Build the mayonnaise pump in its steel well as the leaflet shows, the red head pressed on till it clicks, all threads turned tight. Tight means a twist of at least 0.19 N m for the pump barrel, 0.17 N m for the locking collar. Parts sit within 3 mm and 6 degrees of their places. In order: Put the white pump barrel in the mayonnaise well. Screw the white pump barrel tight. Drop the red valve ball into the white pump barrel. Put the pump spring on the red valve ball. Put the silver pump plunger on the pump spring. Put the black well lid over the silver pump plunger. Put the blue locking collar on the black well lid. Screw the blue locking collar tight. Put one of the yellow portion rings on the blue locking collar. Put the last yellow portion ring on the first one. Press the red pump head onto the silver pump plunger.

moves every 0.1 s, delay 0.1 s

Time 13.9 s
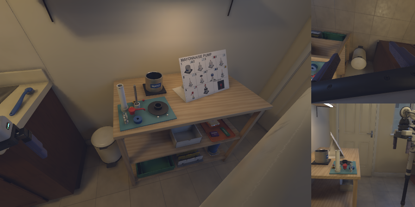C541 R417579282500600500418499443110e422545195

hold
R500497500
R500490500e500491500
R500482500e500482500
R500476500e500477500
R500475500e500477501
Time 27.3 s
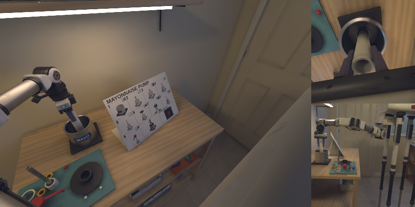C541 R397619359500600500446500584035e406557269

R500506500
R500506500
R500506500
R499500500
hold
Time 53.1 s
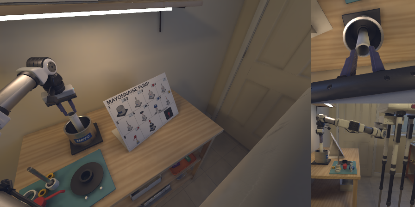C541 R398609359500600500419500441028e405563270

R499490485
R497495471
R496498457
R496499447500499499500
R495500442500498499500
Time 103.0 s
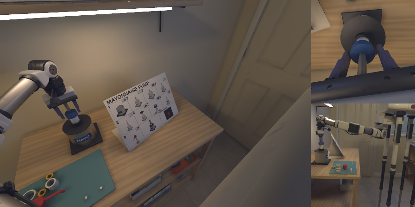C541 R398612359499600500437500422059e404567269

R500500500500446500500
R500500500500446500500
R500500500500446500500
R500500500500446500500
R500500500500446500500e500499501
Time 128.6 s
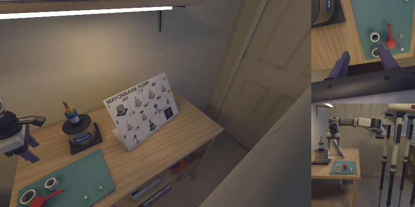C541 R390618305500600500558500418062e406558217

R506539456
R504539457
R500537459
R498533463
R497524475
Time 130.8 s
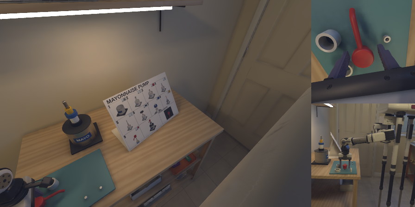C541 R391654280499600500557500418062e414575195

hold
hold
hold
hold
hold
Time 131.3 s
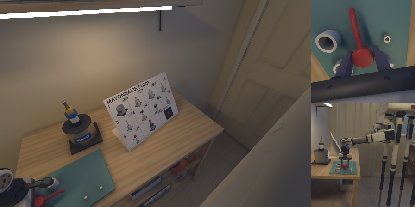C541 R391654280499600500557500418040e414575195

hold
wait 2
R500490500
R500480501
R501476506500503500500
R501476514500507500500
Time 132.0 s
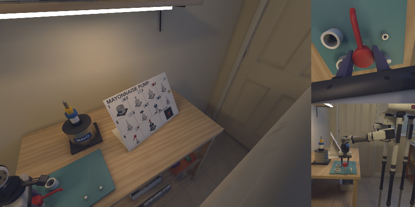C541 R391647281499600500555500417040e414571195

R502470526500513499500
R503461535500520499500
R504456541500525499500
R505456543501527499500
R505456543501529499500
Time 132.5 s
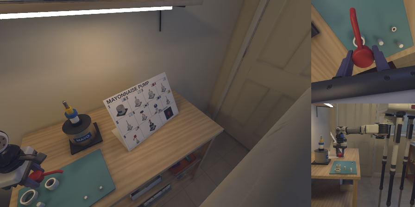C541 R392627299501600500521500402040e408563210

R505457543500531499500
R505458544500533499500
R505459545500533498500
R505460545500532499500
R505462546500532499500
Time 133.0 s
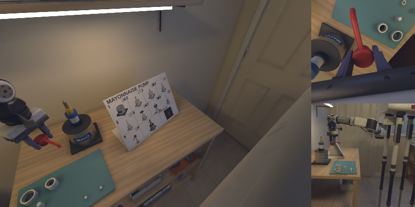C541 R395604323503600498462500408040e403556234

R506464548500531499500
R506467550500529499500
R506474552500526500500
R506482551500522500500
R504492542500516500500
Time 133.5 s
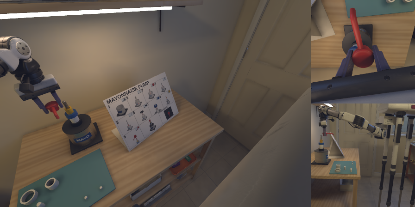C541 R398588350504600496421500438040e407552266

R502500530500510501500
R501503515500505501500
hold
R499500500
hold
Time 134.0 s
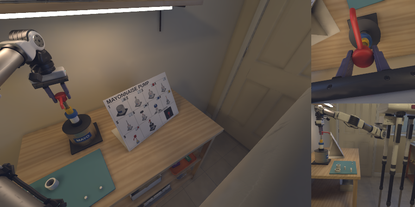C541 R398588358503600495416500446040e410552274

hold
R499503500
R498507500500499501500
R498508500
R499506500
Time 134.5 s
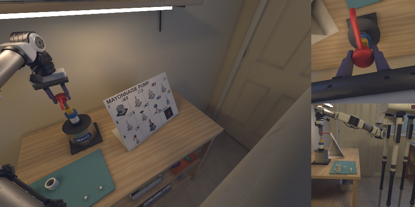C541 R398591358502600495416499446040e409553274

R500503500
hold
hold
R500504500
R500508500
R500510500
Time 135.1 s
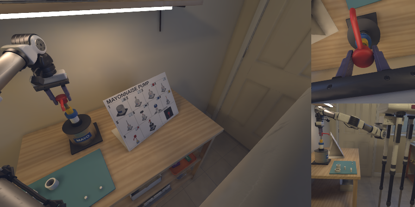C541 R398592358502600495416499446040e409554274

R499510500
R499510500
R500512500
R500513500
R499512500
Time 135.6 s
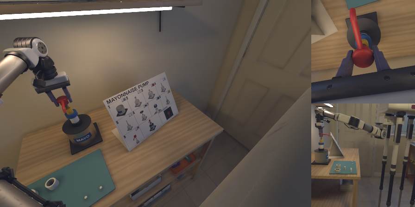C541 R398594358502600496416499446040e408555273

R499510500
hold
R499506500
R499502501
R499501501
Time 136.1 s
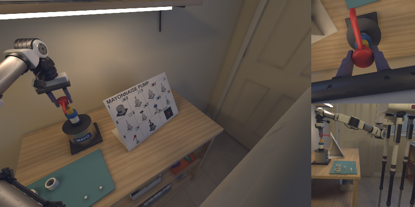C541 R398594358502600496416499446040e408555273

R500501500
hold
hold
R500501500500500500522
hold
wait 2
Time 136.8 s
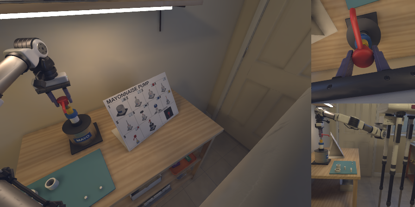C541 R398594358502600496416499446047e408555273

hold
hold
hold
hold
R500491500
R502483499
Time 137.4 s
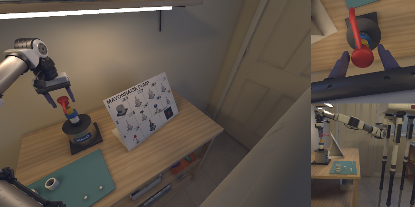C541 R398592358502600495416499446062e409554273

R508484492
R514490482
R520496468
R523501456
R517503447
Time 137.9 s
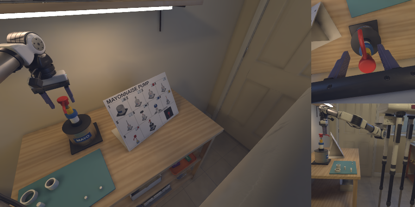C541 R406589345501600496416499446062e406551260

R508502444
R496497445
R487493450
R484492462e503497465
R486493475
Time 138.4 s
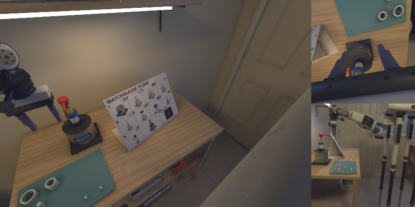C541 R404587319502600496416499446062e405552234

R492495488
hold
R499500500
hold
hold
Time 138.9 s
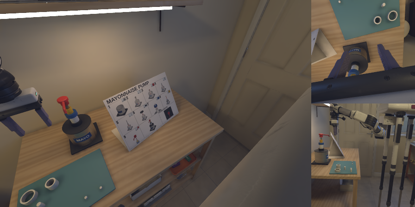C541 R402586316502600495416499446062e405551232

hold
hold
hold
hold
hold
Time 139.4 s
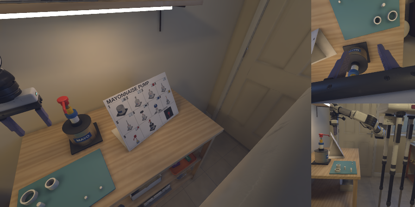C541 R402586316502600495416499446062e405551232

hold
hold
hold
hold
hold
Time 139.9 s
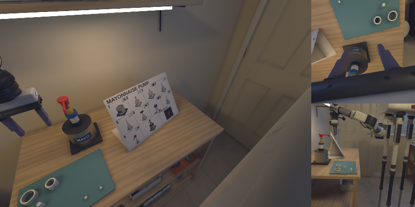C541 R402586316502600495416499446062e405551232

done
